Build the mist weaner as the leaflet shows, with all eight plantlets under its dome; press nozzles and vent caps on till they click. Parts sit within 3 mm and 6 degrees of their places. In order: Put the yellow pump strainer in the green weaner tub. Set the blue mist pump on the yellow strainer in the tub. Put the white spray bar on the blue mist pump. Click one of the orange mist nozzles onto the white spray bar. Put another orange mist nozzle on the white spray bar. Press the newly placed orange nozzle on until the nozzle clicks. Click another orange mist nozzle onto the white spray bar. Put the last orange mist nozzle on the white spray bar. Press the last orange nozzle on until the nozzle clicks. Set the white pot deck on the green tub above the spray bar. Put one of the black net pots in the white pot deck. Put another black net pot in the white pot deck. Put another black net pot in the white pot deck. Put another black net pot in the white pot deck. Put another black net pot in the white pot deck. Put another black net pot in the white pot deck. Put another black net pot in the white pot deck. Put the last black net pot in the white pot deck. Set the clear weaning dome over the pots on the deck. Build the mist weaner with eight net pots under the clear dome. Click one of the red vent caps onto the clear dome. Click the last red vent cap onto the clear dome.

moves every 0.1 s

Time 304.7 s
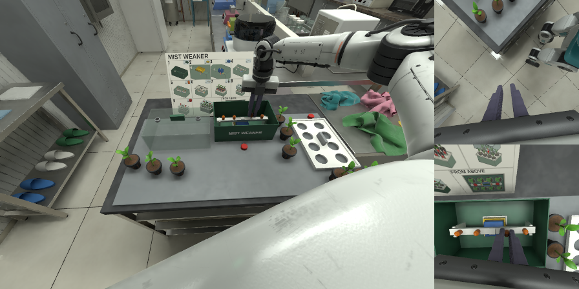C552 R542609379500600500599500486012e587525320 L394562253500600500582500442020e370528190 E477552

hold
R499501500
R499503500
R500504500
R500505500
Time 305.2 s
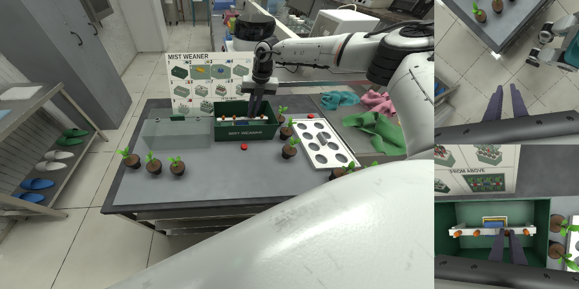C551 R542610379500600500599500486012e587526320 L394562253500600500582500442020e370528191 E477552

R500507500
R500509500
R500511500
R500513500
R501515500
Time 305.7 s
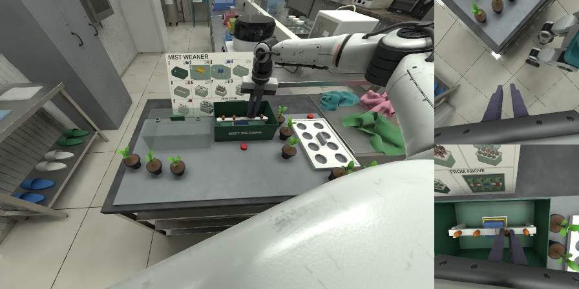C551 R542610379500600501599500486012e587526321 L394562253500600500582500442020e370528191 E477552

R501517500
R501518500
R501519500
R501520500
R501521499
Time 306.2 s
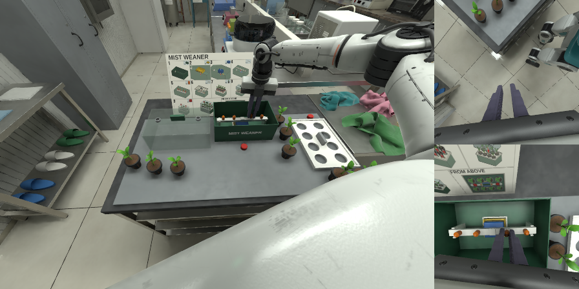C551 R542610380500600501599500485012e587526322 L394562253500600500582500442020e370528192 E477552

R501522499
R501523499
hold
hold
hold
R501516499
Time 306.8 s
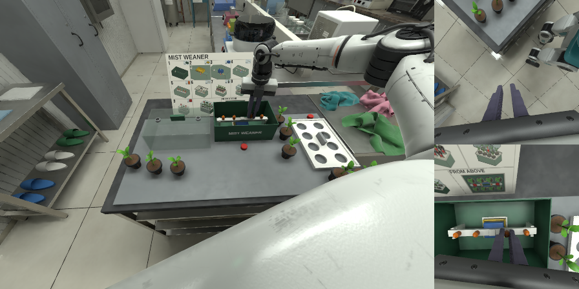C551 R542611380500600502599500486012e587527322 L394562253500600500582500442020e370528192 E477552

R501511499
R500506499
R500502499499500500510
R500501499499500500507
hold
